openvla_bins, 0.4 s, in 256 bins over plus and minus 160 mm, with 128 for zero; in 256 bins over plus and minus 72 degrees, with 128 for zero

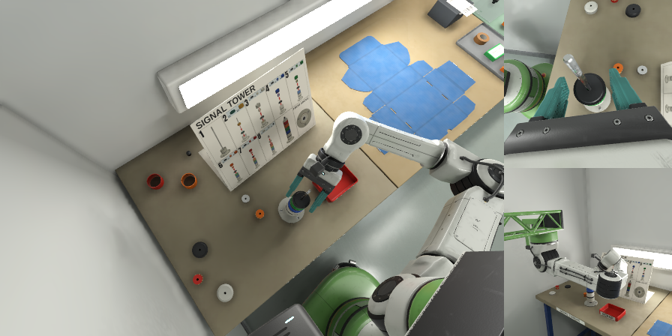R 138 87 695, -42 78 47, -82 -54 18, 64. Base. Camera 860, 2 -33 -94

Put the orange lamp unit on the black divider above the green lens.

134 109 127 129 128 126 173 128 128 128
